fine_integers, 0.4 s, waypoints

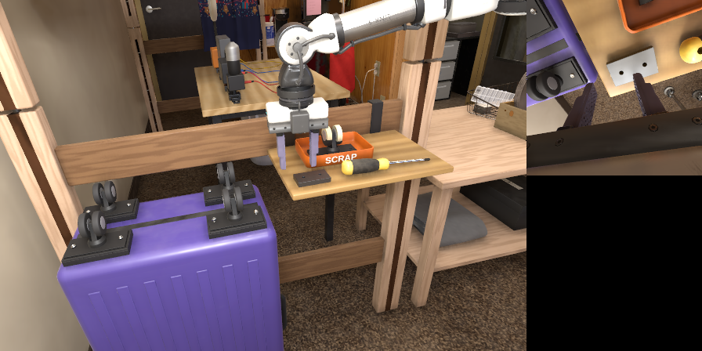R 721 -232 791, 0 0 -100, -92 -40 0, 50. Base. Camera 568 364 1101, 32 -82 -48, -94 -32 -7
72121,-23158,79109,26246,-17249,-82,5041,0,0,0

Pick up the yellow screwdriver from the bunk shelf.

65676,-26846,80348,31352,-2571,-159,5041,-2,-4,0
